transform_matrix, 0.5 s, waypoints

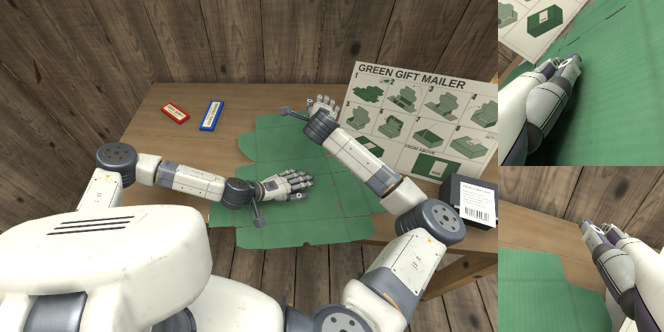R 700 -191 896, 33 17 -93, 91 -31 27, 30, tips 56 104 75, 27 143 97, 5 153 102, -17 144 97, -40 123 85. L 483 -128 755, 19 -26 -94, -52 79 -33, 30, tips 55 -104 74, 27 -144 96, 4 -154 101, -18 -145 97, -40 -123 85. Base. Camera 44 -145 1533, 58 17 -80, 15 -98 -10
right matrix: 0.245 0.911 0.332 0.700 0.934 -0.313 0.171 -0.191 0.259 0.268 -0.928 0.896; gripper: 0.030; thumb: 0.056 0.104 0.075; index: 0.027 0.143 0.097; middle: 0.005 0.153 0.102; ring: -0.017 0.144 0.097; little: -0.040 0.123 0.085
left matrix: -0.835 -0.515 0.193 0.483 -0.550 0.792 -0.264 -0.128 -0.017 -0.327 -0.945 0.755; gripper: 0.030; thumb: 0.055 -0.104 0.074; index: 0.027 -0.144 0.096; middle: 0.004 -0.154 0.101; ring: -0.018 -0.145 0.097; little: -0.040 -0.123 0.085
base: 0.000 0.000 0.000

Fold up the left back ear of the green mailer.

right matrix: 0.245 0.912 0.329 0.698 0.934 -0.313 0.171 -0.202 0.260 0.266 -0.928 0.894; ring: -0.017 0.144 0.098
left matrix: -0.836 -0.532 0.136 0.480 -0.549 0.811 -0.202 -0.126 -0.003 -0.243 -0.970 0.737; gripper: 0.015; index: 0.027 -0.137 0.103; middle: 0.005 -0.127 0.124; ring: -0.018 -0.143 0.100
